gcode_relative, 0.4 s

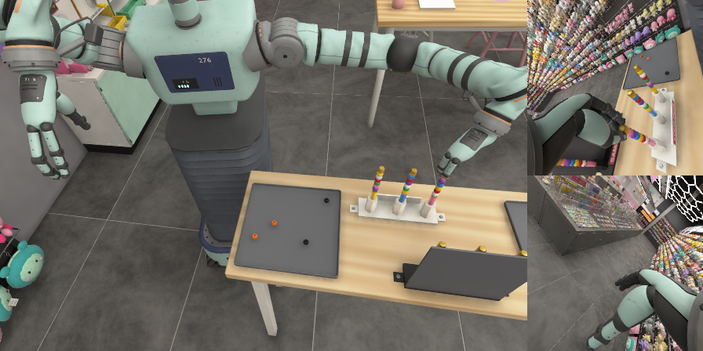R 528 -84 1250, 0 0 -100, 100 0 0, 81, tips 13 -10 103, 18 89 104, 3 90 105. L 397 591 991, 0 0 -100, -65 76 0, 5, tips 11 -30 105, 21 -49 106, 5 -46 105. Base. Camera 866 248 1592, -62 -9 -78, -3 100 -9

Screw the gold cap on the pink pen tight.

T1 G91 G1 X-0.1 Y0.0 Z0.0
T2 G91 G1 X-1.2 Y-0.4 Z0.8 A0.2 B-0.1 C37.1 S12.2
T2 M100 (thumb) 0.0 5.7 0.2
T2 M100 (index) 0.4 -6.2 -0.1
T2 M100 (middle) -0.3 -4.3 -0.4
